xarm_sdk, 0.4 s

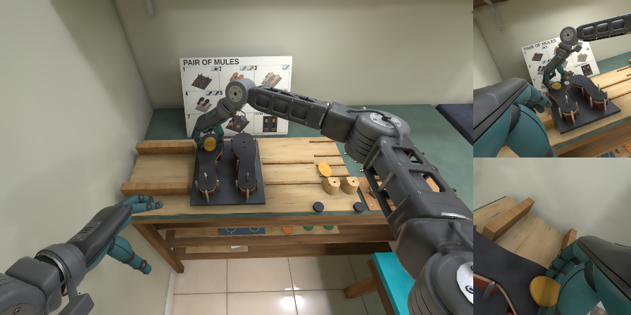R 639 -367 976, 0 2 -100, 72 70 1, 39, tips 14 20 124, 24 74 125, 6 74 125, -10 42 57. L 437 -51 1107, -14 -39 -91, -70 69 -18, 96, tips 15 12 123, 21 -106 124, 4 -106 125, -13 -107 122. Head -46 50. Camera 213 -56 1522, 44 -46 -77, -72 -69 0
right.set_servo_cartesian([638.6, -367.0, 975.7, 179.1, -0.5, 134.2])
right.set_gripper_position(347)
right.move_thumb(13.8, 19.8, 124.0)
right.move_index(23.8, 73.7, 125.0)
right.move_middle(6.4, 74.4, 125.2)
right.move_ring(-9.8, 42.1, 57.1)
left.set_servo_cartesian([437.4, -51.3, 1106.9, -168.6, -21.6, -139.2])
left.set_gripper_position(850)
left.move_thumb(15.0, 12.0, 123.1)
left.move_index(21.1, -105.7, 124.2)
left.move_middle(4.0, -106.2, 125.3)
left.move_ring(-12.5, -106.9, 121.5)
head.move(-46.4, 50.3)

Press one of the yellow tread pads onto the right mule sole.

right.set_servo_cartesian([638.4, -366.9, 974.8, 179.1, -0.6, 134.2])
right.set_gripper_position(408)
right.move_thumb(13.9, 15.4, 124.2)
right.move_index(23.9, 78.4, 125.4)
right.move_middle(6.5, 78.9, 125.5)
right.move_ring(-9.8, 41.7, 57.3)
left.set_servo_cartesian([437.3, -51.3, 1106.9, -168.6, -21.6, -139.2])
head.move(-46.3, 50.3)
